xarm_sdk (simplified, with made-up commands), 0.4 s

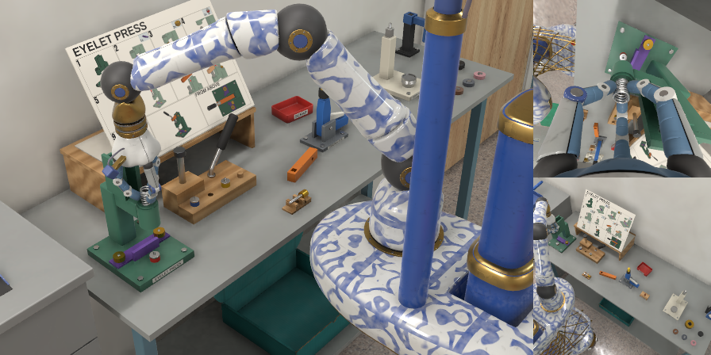R 452 336 194, 1 -7 -100, 98 -17 2, 20, tips 0 -18 146, 15 8 147, -16 9 146. Base. Camera -543 1037 1033, 57 -60 -56, -74 -68 -2
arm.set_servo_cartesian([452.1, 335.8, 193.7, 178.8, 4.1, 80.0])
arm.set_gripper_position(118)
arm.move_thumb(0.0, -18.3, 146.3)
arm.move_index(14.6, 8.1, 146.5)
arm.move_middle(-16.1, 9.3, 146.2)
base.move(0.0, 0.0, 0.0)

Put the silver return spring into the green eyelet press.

arm.set_servo_cartesian([452.3, 335.8, 193.2, 178.8, 4.1, 80.0])
arm.set_gripper_position(214)
arm.move_thumb(0.0, -28.4, 146.6)
arm.move_index(24.4, 14.0, 146.8)
arm.move_middle(-24.7, 14.4, 146.5)
